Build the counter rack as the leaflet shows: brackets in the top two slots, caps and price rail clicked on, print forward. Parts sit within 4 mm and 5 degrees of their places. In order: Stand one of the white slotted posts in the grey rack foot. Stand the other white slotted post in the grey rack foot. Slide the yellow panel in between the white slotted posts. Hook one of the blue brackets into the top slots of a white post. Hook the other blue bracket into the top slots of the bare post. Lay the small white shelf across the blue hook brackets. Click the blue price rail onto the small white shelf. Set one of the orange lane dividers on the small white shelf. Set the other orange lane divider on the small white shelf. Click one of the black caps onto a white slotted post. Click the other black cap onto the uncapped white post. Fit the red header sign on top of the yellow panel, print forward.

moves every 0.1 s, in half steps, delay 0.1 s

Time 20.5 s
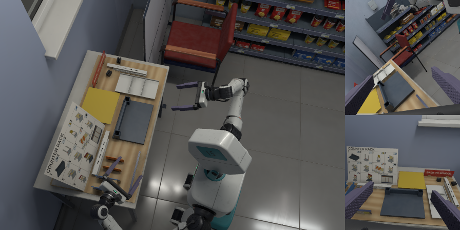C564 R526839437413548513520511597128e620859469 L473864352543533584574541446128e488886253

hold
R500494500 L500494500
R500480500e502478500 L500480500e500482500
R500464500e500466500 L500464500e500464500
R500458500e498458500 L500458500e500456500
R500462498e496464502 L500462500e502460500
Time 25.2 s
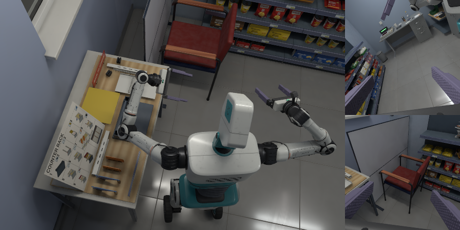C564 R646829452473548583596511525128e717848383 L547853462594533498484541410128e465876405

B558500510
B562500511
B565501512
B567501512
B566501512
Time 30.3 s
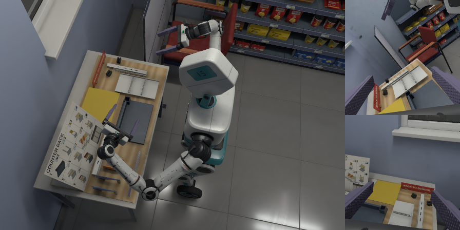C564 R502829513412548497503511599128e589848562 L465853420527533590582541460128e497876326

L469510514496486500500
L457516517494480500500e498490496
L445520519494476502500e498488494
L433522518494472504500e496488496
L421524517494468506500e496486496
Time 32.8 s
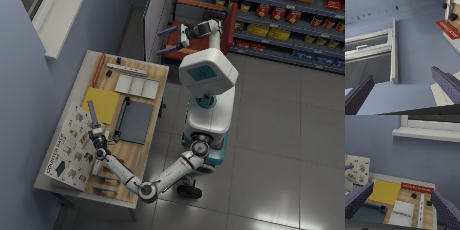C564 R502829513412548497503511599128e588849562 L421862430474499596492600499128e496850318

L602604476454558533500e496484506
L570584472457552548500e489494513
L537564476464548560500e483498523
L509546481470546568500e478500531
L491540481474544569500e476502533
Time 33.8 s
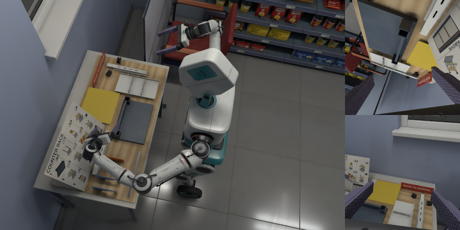C564 R502829513412548497503511599128e588848562 L435895417517563576406534493128e489849328

L470526468480526533500e489508523
L474518468482522529500e491508517
Re500500500 L478520471483520523500e493502516
L479516475485516519500e491504515
L483512477487514515500e495506512
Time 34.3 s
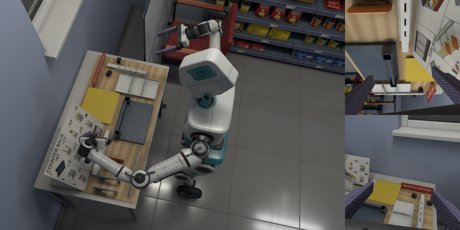C564 R502829513412548497503511599128e588848562 L428901408513579560401507512128e486850333

L487510481491510512500
L489508485494508508500
L492506492494506504500
L496502496
hold
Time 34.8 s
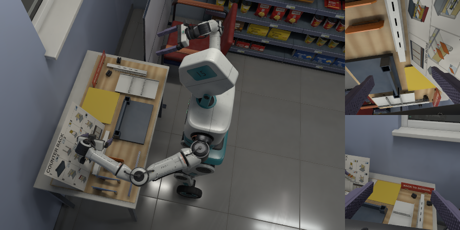C564 R502829513412548497503511599128e588848562 L425903404511584554402501520128e485851336

hold
hold
hold
R498506506514494499460 L500522502500500502460
R493512510528486498460 L502542502500500502460
R491516512532484496460 L502552500500500500460
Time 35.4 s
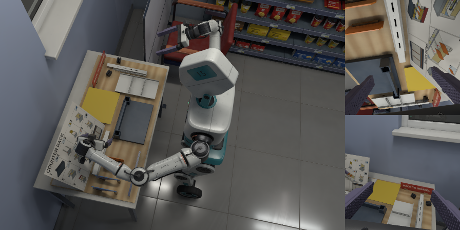C564 R502830513413549498501506600128e588849562 L424905404511584553402500520128e485851336

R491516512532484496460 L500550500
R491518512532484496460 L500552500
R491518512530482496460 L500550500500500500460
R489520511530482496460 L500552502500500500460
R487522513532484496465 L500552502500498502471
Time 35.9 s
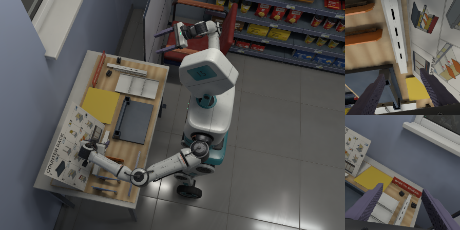C564 R499834516415552499484476596075e586852562 L425919404511584553402500520069e486858337

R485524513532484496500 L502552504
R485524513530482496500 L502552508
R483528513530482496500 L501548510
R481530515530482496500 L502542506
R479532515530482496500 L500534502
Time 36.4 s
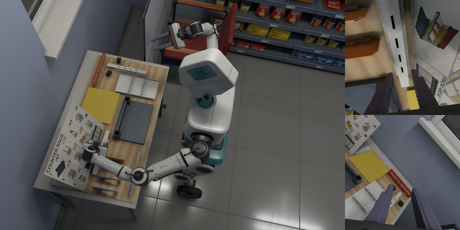C564 R496840520417555501470453583040e584857561 L425932406510584553402499519040e486864339

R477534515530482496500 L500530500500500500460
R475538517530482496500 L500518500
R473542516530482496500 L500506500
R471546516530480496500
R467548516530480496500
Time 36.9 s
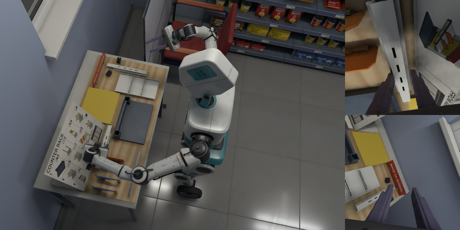C564 R488851524419558503453432557040e583863560 L425939406510584553402499519026e486867341

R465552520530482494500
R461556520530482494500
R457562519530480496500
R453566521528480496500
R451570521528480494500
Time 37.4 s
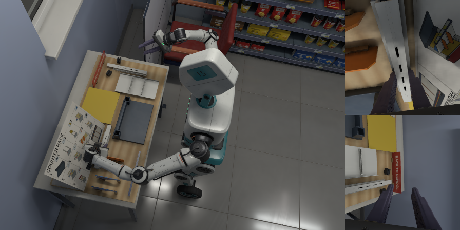C564 R478866529421561505442423525040e584867559 L425939406510584554402499519026e486867341

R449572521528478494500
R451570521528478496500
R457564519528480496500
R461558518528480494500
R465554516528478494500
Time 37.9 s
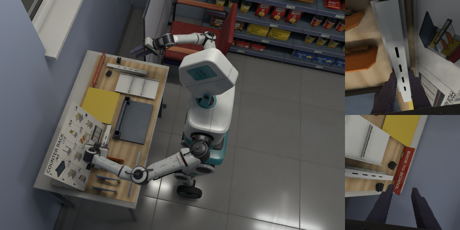C564 R465885535424564507436424492040e580871558 L425939406510584553402499519026e486867341

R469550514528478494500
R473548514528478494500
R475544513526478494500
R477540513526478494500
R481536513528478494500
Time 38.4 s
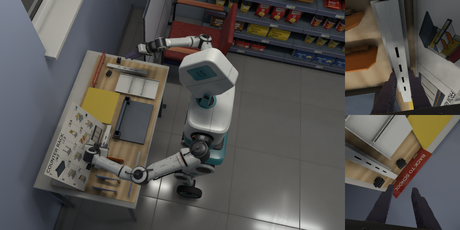C564 R456899539426567508436435459040e575874556 L425939406510584553402499519026e486867341

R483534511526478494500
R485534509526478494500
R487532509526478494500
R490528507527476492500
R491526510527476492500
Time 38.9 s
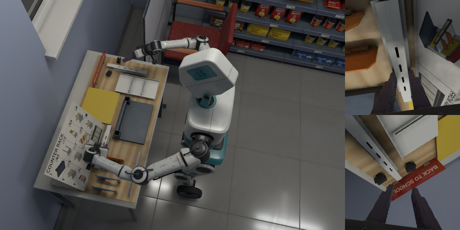C564 R452909542429569510445453431040e571876555 L425939406510584553402499519026e486867341

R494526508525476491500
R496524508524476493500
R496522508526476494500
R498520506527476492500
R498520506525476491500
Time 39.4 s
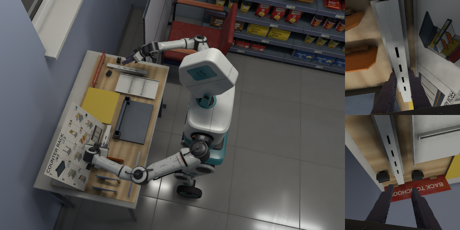C564 R450915544431572511459474413040e568875555 L425939406510584553402499519026e486867341

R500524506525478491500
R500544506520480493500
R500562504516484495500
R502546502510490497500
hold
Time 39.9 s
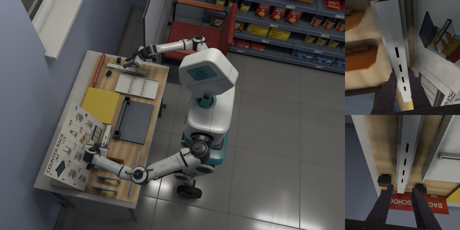C564 R449926546434574513479499402040e567877554 L425939406510584554402499519026e486867341

hold
R500500500
R498504500 L500492500
R494518500 L500452500500502502500
R490532501498502500500 L500412500500504506500
